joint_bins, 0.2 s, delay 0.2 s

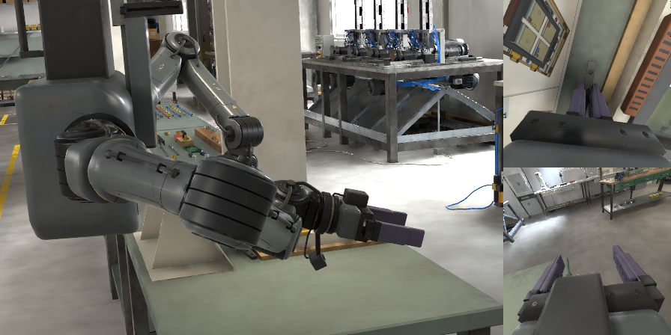R joints 92 59 -122 136 38 -73 69, 537 -202 213, 97 0 -26, 0 -100 0, 94. L joints -34 119 4 134 -60 -7 71, 278 423 21, -6 17 -98, 95 30 -1, 13. Torso joints 407. Base. Camera 218 -1383 575, 6 98 -20, 100 -7 -6

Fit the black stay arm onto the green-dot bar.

128 128 128 128 128 128 128 255 141 129 126 131 123 135 129 0 128 128 128 128
